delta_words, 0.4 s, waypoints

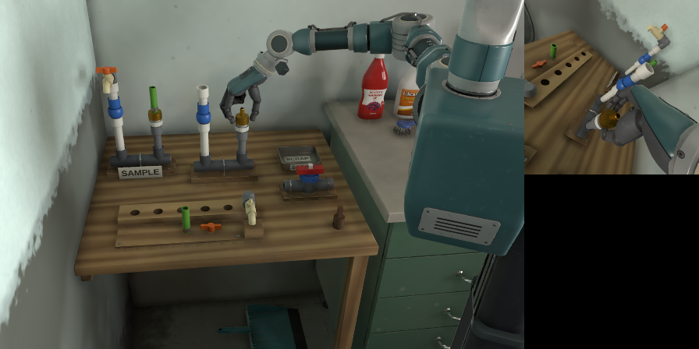R -36 607 1229, 1 100 1, -98 1 -17, 40, tips 15 19 125, 24 74 125, 6 74 125, -10 40 66, -21 39 59. Base. Camera 793, 2 54 84, 100 -3 0

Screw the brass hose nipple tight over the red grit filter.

R right 1 near 2 ccw 44 open 1t500500500i500500500m500500500r500500500l499500500 B500500501
